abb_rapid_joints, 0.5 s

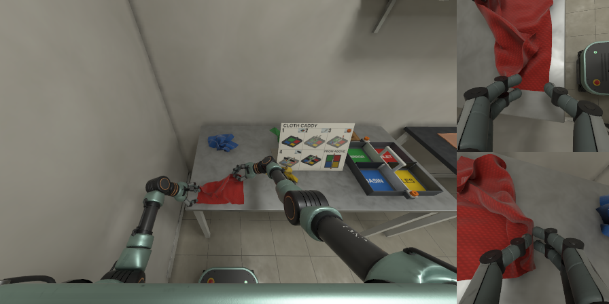R joints 40 -3 24 51 -58 -32, 624 -41 850, 22 70 -68, 95 0 31, 0, tips 0 -8 147, 12 7 148, -12 8 148. L joints 2 7 90 35 -78 -7, 485 169 863, 23 -47 -85, -96 0 -26, 32, tips 0 25 145, 12 -24 147, -12 -24 146. Torso joints 851. Base. Head 0 49. Camera 132 0 1610, 66 0 -75, 0 -100 0
T_ROB_R: MoveAbsJ [40.1,-3.1,24.1,51.1,-58.0,-31.6], vmax, fine, tool0;
T_ROB_R: g_MoveTo 0.0;
T_ROB_R: Set_thumb [0.0,-8.5,146.6];
T_ROB_R: Set_index [11.5,7.2,147.6];
T_ROB_R: Set_middle [-11.5,7.6,147.7];
T_ROB_L: MoveAbsJ [2.2,6.7,89.7,35.4,-78.2,-6.6], vmax, fine, tool0;
T_ROB_L: g_MoveTo 31.9;
T_ROB_L: Set_thumb [0.0,25.0,145.5];
T_ROB_L: Set_index [11.5,-24.1,146.6];
T_ROB_L: Set_middle [-11.5,-24.0,146.2];
Set_torso [850.8];
Set_base [0.0,0.0,0.0];
Set_head [0.0,48.6];

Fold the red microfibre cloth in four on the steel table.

T_ROB_R: MoveAbsJ [40.2,-3.1,24.0,51.1,-58.0,-31.7], vmax, fine, tool0;
T_ROB_R: g_MoveTo 32.2;
T_ROB_R: Set_thumb [0.0,-26.7,145.6];
T_ROB_R: Set_index [11.5,25.4,146.7];
T_ROB_R: Set_middle [-11.5,25.5,146.6];
T_ROB_L: g_MoveTo 31.6;
T_ROB_L: Set_thumb [0.0,24.8,145.4];
T_ROB_L: Set_index [11.5,-23.5,146.5];
T_ROB_L: Set_middle [-11.5,-24.1,146.2];
